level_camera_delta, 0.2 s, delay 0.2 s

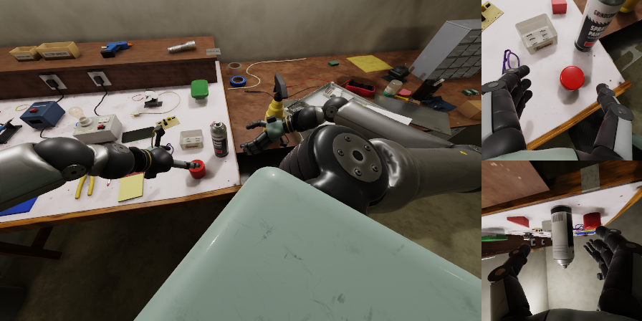R 31 473 465, -86 50 10, -11 1 -99, 104, tips 0 -62 145, 23 60 147, 0 60 147, -23 60 147. L -216 462 347, 24 77 60, 93 0 -37, 108, tips 0 68 145, 23 -58 147, 0 -58 147, -23 -58 147. Camera 583, 0 80 60, 100 0 0

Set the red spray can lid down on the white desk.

R500500500500500500501t500499500i500500500m500501500r500500500 L488477493500500500502t500499500i500498500m500498500r500498500
